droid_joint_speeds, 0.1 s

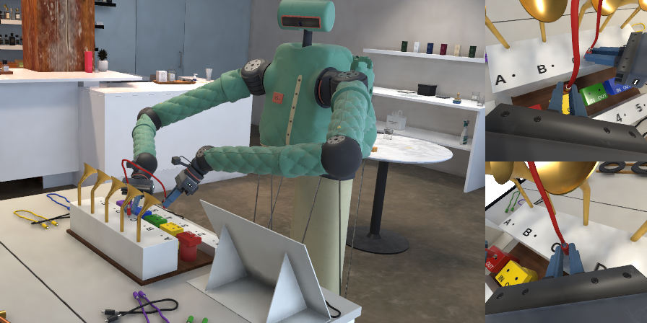R joints 51 49 -76 110 -149 33 -143, 788 -110 147, 62 53 -57, 65 -76 0, 12. L joints 74 38 -100 120 -150 59 -110, 711 -2 188, 57 -33 -75, -49 -87 1, 13. Torso joints 790. Base. Camera 1687 1411 780, -66 -71 -25, -74 67 6

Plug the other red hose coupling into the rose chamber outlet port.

[-0.01, -0.02, 0.00, -0.03, -0.02, -0.02, 0.00, 1.00, 0.00, 0.00, 0.00, 0.00, 0.00, 0.00, 0.00, 1.00, 0.000, 0.000, 0.000, 0.00]
